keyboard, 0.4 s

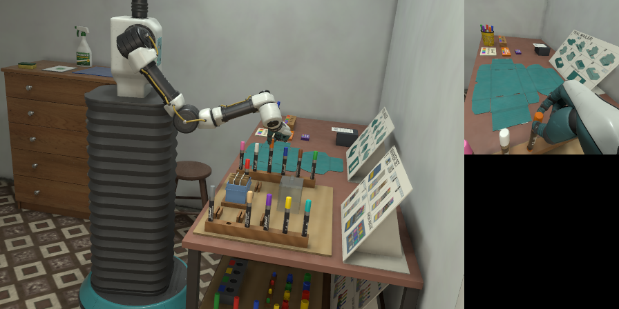R 202 546 1801, -18 87 46, 76 -17 63, 3, tips 15 34 124, 16 61 125, 6 43 69, -9 40 61, -21 40 54. Base. Camera 731, 2 32 95, 100 -7 0

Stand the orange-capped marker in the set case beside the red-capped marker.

> a28 r38 s36 x3 middle 0 0 -2 ring 0 1 -2 little -1 1 -2
